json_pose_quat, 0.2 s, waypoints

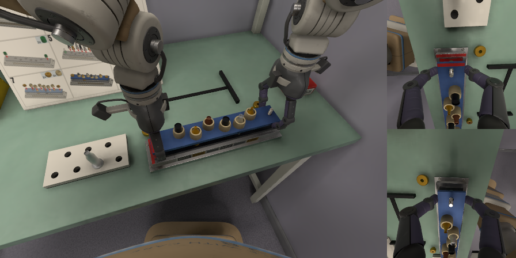R 394 -189 925, 0 0 -100, -96 -28 0, 48, tips 0 -33 146, 0 32 146. L 315 80 925, 0 0 -100, 96 29 0, 48, tips 0 32 146, 0 -32 146. Base. Head 0 55. Camera 102 -1 1281, 57 0 -82, 0 -100 0
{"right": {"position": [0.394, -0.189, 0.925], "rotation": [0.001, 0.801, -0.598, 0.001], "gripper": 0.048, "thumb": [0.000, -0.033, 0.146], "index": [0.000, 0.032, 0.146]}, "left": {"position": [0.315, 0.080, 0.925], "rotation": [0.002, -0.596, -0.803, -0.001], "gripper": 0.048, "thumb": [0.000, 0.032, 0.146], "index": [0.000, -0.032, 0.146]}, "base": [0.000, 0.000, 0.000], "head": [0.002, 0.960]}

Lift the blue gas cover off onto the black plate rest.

{"right": {"position": [0.395, -0.189, 0.930], "gripper": 0.033, "thumb": [0.000, -0.015, 0.142], "index": [0.000, 0.007, 0.139]}, "left": {"position": [0.316, 0.080, 0.929], "gripper": 0.033, "thumb": [0.000, 0.015, 0.142], "index": [0.000, -0.007, 0.139]}}
